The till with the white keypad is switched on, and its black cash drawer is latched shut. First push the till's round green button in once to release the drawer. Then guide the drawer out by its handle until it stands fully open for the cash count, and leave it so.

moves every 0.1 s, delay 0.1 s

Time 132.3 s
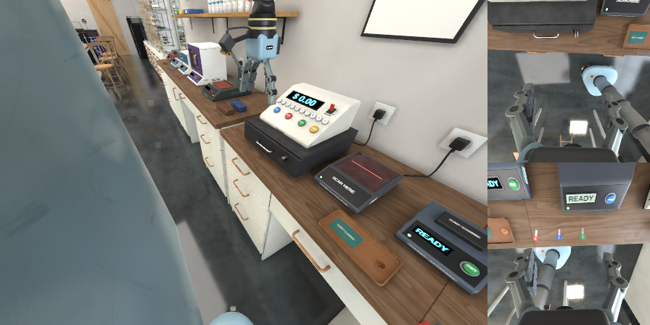C541 R628575234500600500550500414104e562544196 L511545373501600500551500414104e451438354

hold
L500500500500499498500
L502500500500497494500
L502500501500495491500
L502500503500494489500
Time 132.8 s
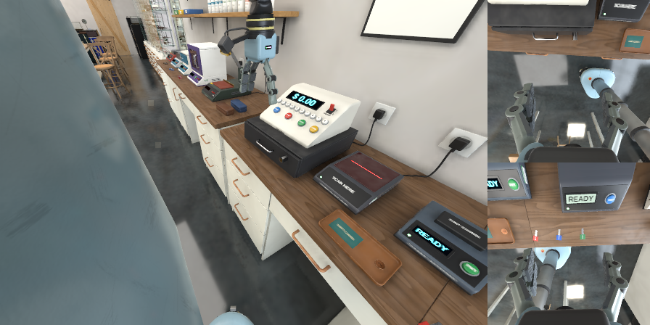C541 R628575234500600500550500414104e562544196 L511545373506600500553497415104e447440355

L503501505500493488500
L505501506500493488500
L506502508499493489500
L507503510499492490500
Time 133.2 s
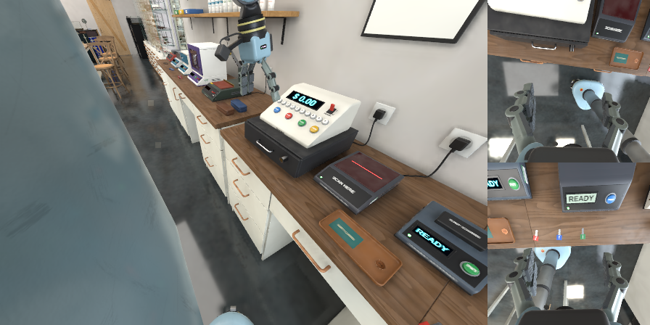C541 R628575234500600500550500414104e562544196 L513545375522598501560488421104e431456355

L508504513499492491500e480564494
L510506515500492491500e489565494
L513508518500491492500e497564491
L514509521500490492500
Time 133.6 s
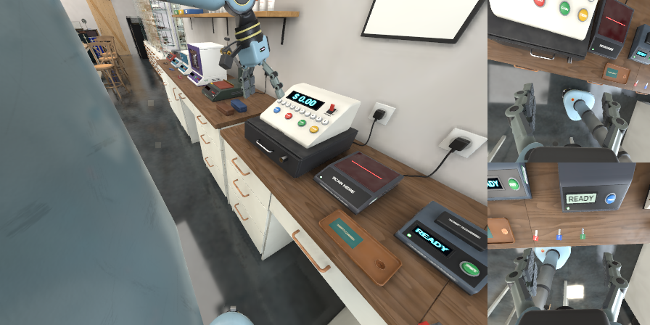C541 R628575234500600500550500414104e562544196 L516548380534594503566479428104e422481353

L517510524499489493500
L519512526499488494460
L523515527499486495460
L525517529500485496460
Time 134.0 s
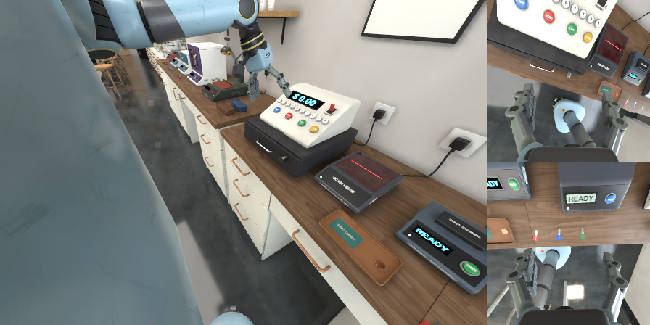C541 R628575234501600500550500414104e562544196 L523552390542591507574471439102e428505349

L528518528499484497460
L530520527499484498460
L531521525499484499460
L532521524500484500460
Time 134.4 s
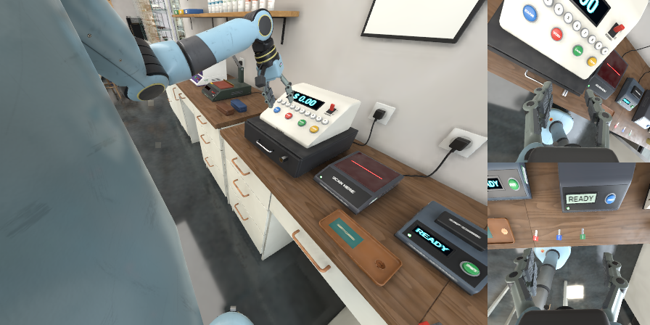C541 R628575234501600500550500414104e562544196 L535560401543589513584466457050e447523345

L531520521500484501460
L531520519500485503472
L529520516501487504500
L528519514502489504500
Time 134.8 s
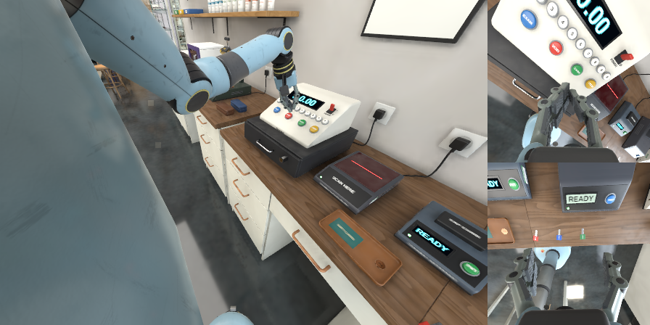C541 R628575234501600500550500414104e562544196 L548569409537591519591468476000e469528341

L523519512502491503500
R499499499 L518518510502493503500
L512516507502496502500
L507513505502498501500
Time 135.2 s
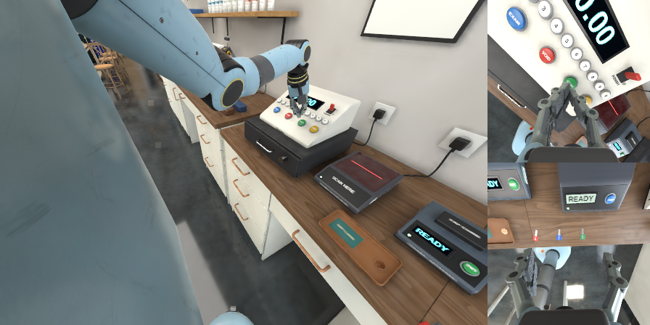C541 R627575234501600500550500414104e562544196 L557576413531592524595472485000e487525339

L502509504
L501507503
L500504502
L500502501
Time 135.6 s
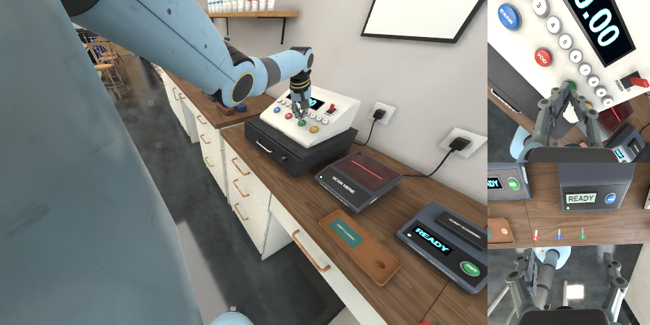C541 R627575234500600500550500414104e562544196 L559580415530592525595473486000e491523339

hold
L499500500
hold
hold
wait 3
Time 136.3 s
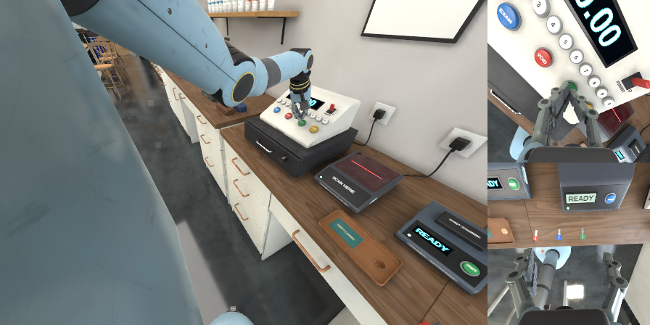C541 R628575234500600500550500414104e562544196 L559581415530592526595473486000e492523339

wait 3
L500501500
L500504500
L501505499
L501505499
L501505499
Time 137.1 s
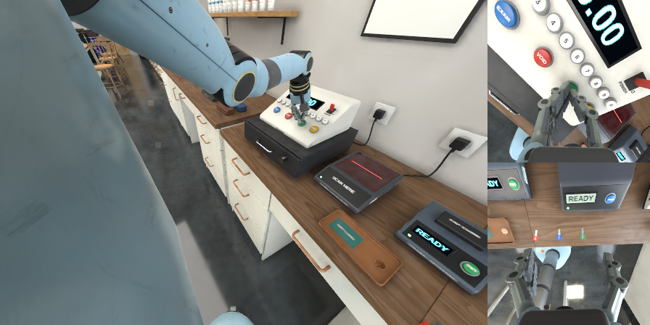C541 R628575234500600500550500414104e562544196 L559582415530592526595473486000e492522338

L501505500
L502505500
L501505500
L502505501
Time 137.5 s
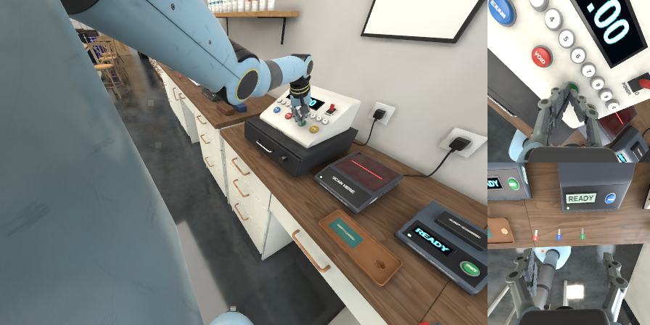C541 R628575234500600500550500414104e562544196 L560585415530592525595473486000e493522338

L502504501
L503504501
L502505501
L500500500
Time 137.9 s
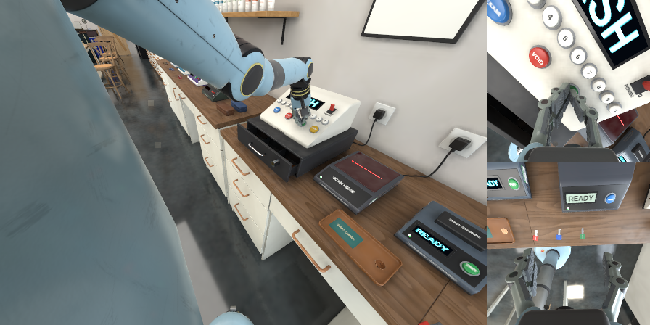C541 R628575234501600500550500414104e562544196 L561586416530592526595473486000e496520339

hold
hold
hold
hold
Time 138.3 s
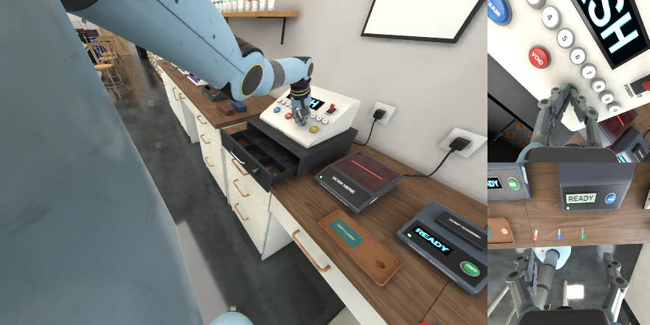C541 R628575234500600500550500414104e562544196 L561586415530592526595473486000e495520339

hold
L499499499
L493493496500499500500
L485487492500498500500
L471489486499494500500
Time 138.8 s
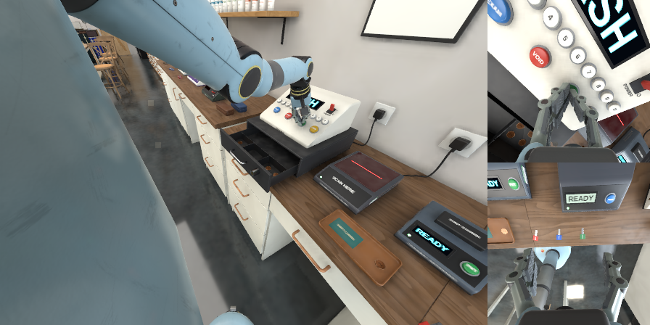C541 R627575234500600500550500414104e562544196 L560585415530592526595473486000e493522338

L460496481498491499520
L453504478498489498500
L451507477498488498500
L451509476497487498500
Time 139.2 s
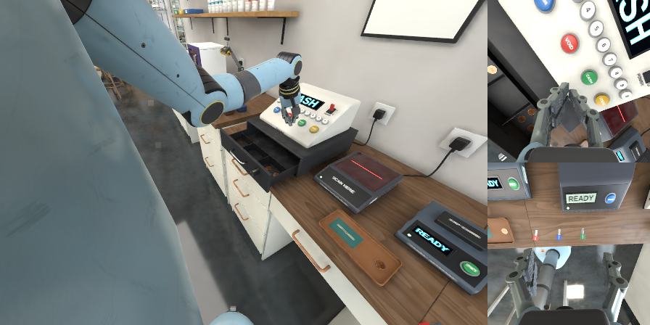C541 R628575234500600500550500414104e562544196 L546583408528592528596472497007e474534335

L451509476497487498500
L451509477497487498500
L450509477497487498500
L450509477497487498500
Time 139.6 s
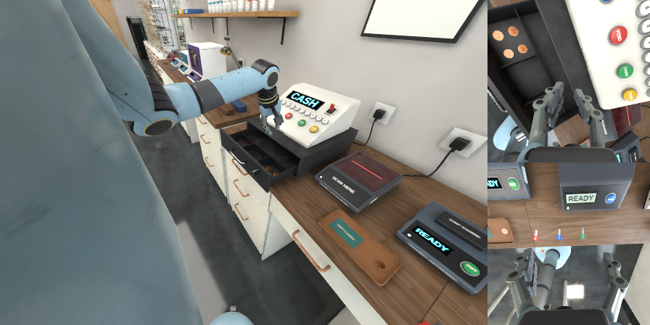C541 R628575234500600500550500414104e562544196 L526586399525592531594469516020e448536333

L450510477497487498500
L451509477497487498500
L451510477497487498500
L454511478497487498500
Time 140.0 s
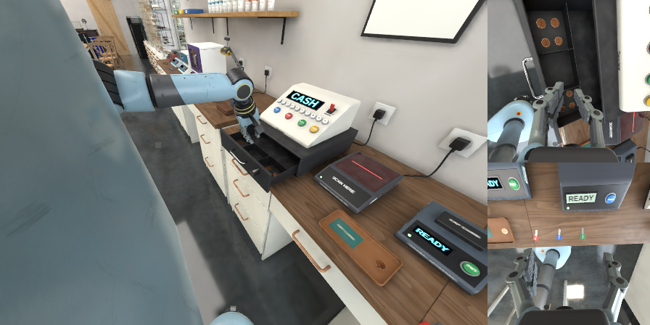C541 R628575234500600500550500414104e562544196 L507590390522592533588467534020e424526334

L459513481497488498500
L470515487497490499500
L480515492498493499500
L491512497498496500500
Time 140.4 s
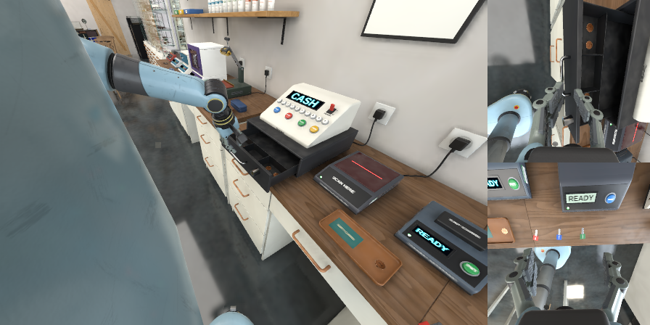C541 R628575234500600500550500414104e562544196 L490595383519592533580466549020e412511337

L497507500
L500503501
L500502500
hold
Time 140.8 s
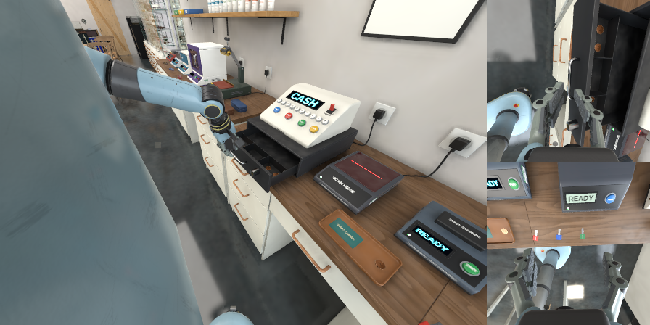C541 R628575234500600500550500414104e562544196 L488599382518593532579467552020e411513335

L500500500
hold
hold
L501507504501500499500
L502516509
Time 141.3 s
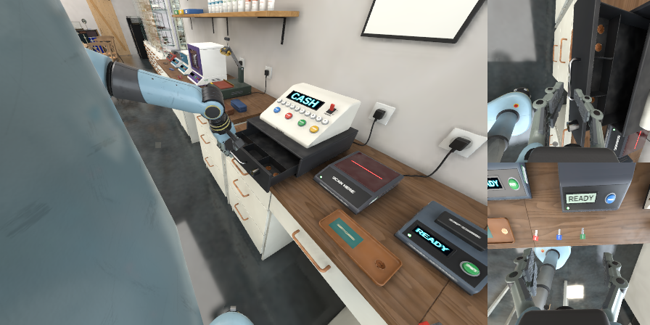C541 R627575234500600500550500414104e562544196 L488599382518593532579467552020e411514334

L503524511
L504526511
L505524509
L504519506
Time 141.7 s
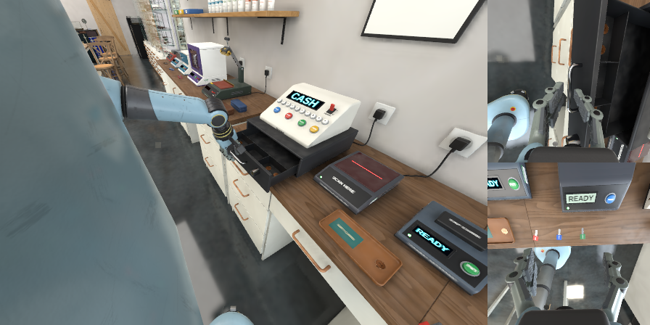C541 R628575234500600500550500414104e562544196 L490609387519593533578466552020e416525328

L502511504501500500500
L501506502
hold
hold
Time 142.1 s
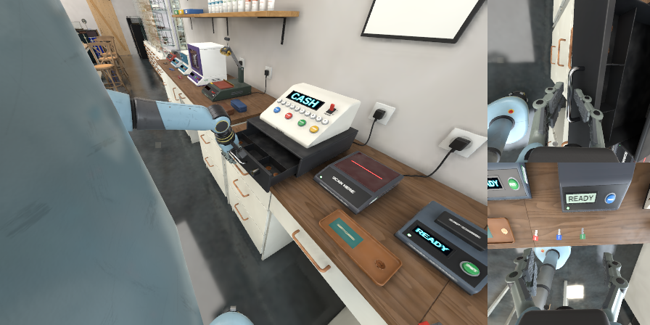C541 R628575234500600500550500414104e562544196 L491614388519592533578465552020e420531326

hold
L500500500500500500480
hold
hold
hold
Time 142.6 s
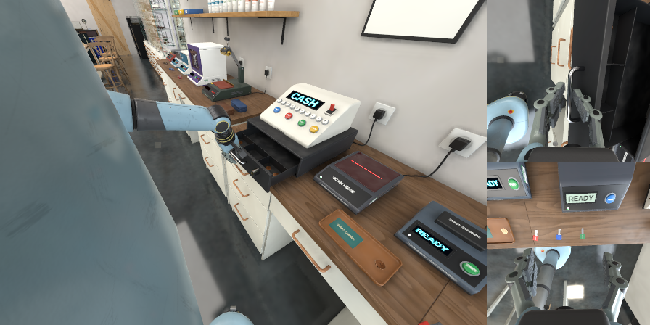C541 R628575234500600500550500414104e562544196 L491614388519592533578465552011e420531325

hold
hold
L495499496
L487499491
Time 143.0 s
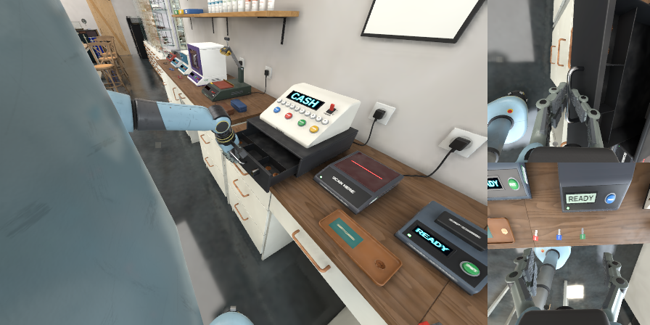C541 R628575234500600500550500414104e562544196 L491614388519592533578465552005e420532325

L478499485
L471499481
L471499480
L476499484
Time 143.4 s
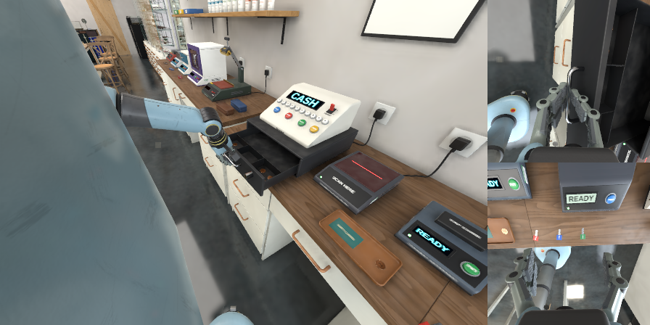C541 R627575234500600500550500414104e562544196 L483614383519592533577465553005e412525326

L485499490
L493499495
hold
L500499499
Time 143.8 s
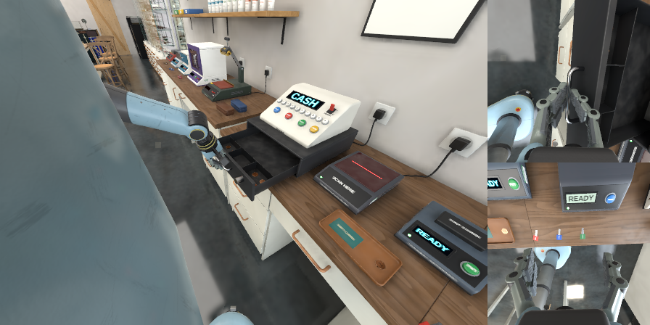C541 R628575234500600500550500414104e562544196 L476614379519592533577465553005e407518327

hold
L499499498
L497499497
L495499496
L495499496
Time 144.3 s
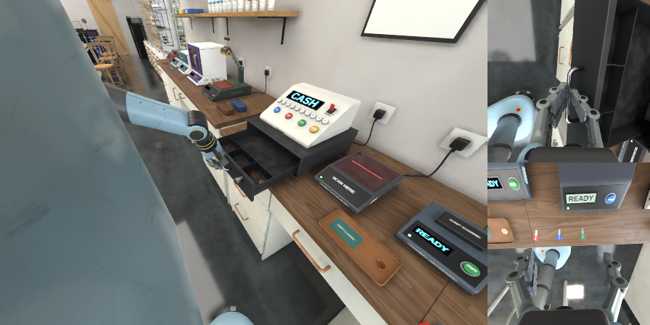C541 R628575234500600500550500414104e562544196 L476614378519592533577465553005e406518327

L495499496
L495499496
L500499499500500500500
L500499499500500501500
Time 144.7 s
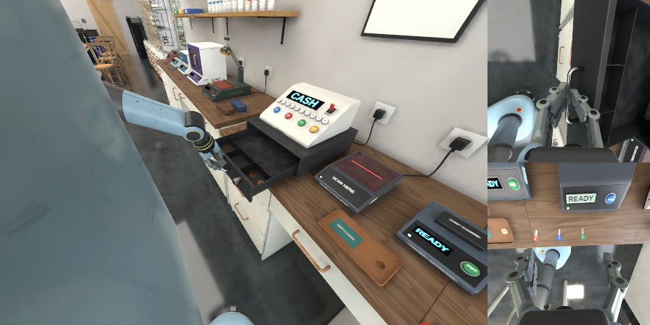C541 R627575234500600500550500414104e562544196 L474614378519592533578465552005e405516327

hold
hold
hold
hold
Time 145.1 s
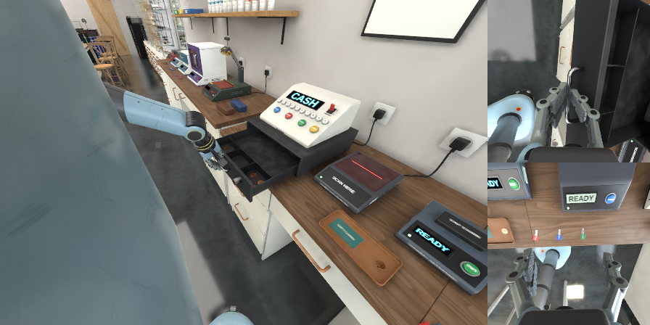C541 R627575234500600500550500414104e562544196 L475614378518593533577465554004e406517327

L498498498501503500510
L497498497501503501508
hold
L499499499
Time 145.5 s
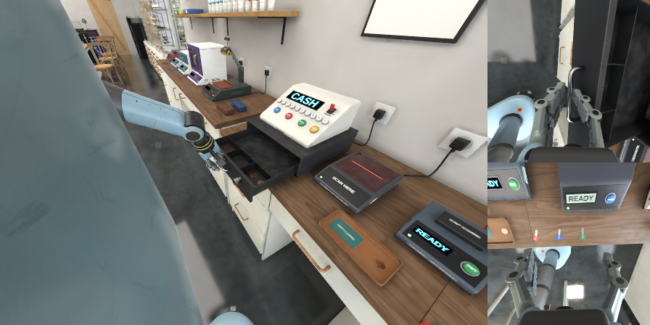C541 R628575234500600500550500414104e562544196 L474614377519592533578465552014e405516327

L498494500500500500500
L498487499
L498478498
L501471496
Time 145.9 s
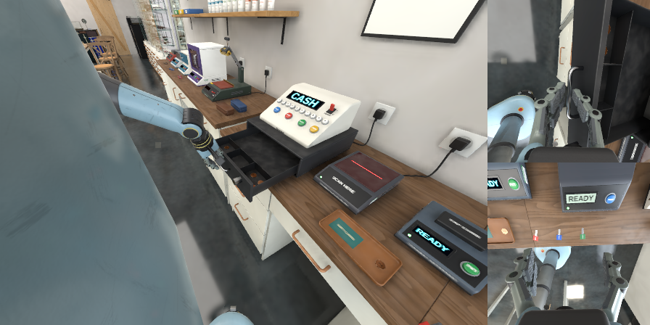C541 R628575234500600500550500414104e562544196 L473610377519592533578465552014e405512330

L511466497
L522464498500500500540
L528466499499500500540
L528470499499500500540
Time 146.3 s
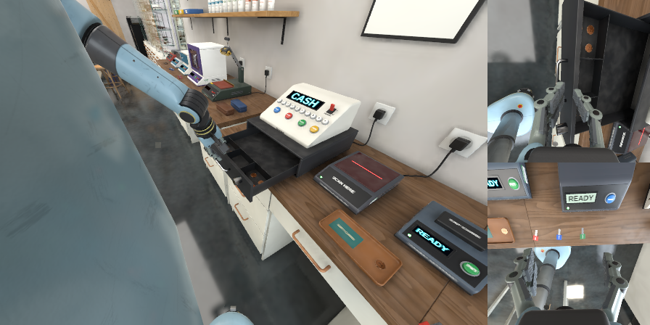C541 R628575234500600500550500414104e562544196 L479597376519592534578465551022e410491344

L523477500500500500540e515485511
L518482500500500500540e501501501
L509490500500500500540
L503496500500500500536
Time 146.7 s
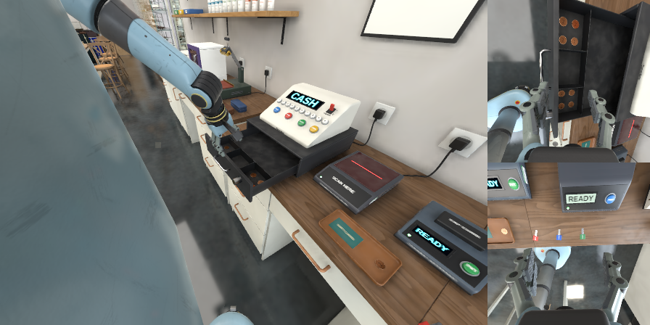C541 R628575234500600500550500414104e562544196 L488588376519592533578466552076e418483351

hold
hold
hold
hold
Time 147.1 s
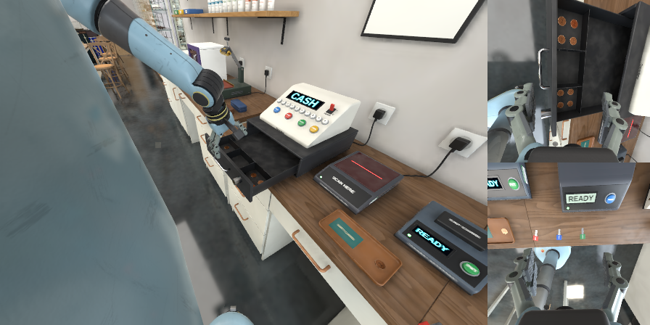C541 R627575234500600500550500414104e562544196 L488588376518592533578466552104e417483350

hold
hold
hold
hold
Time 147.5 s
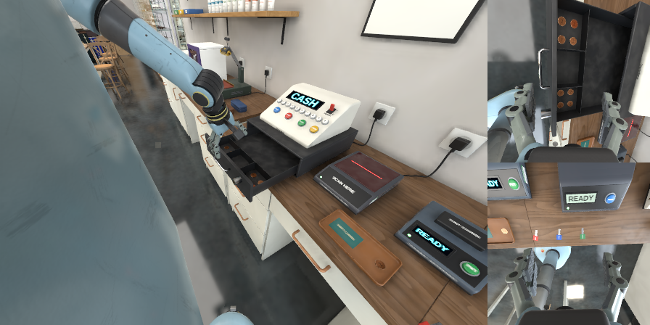C541 R627575234500600500550500414104e562544196 L488588376519592533578466552104e417483350

hold
hold
hold
hold
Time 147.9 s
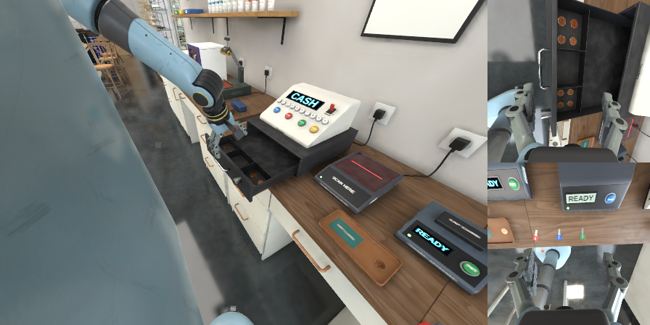C541 R627575234500600500550500414104e562544196 L488588376519592533578466552104e417483350

done
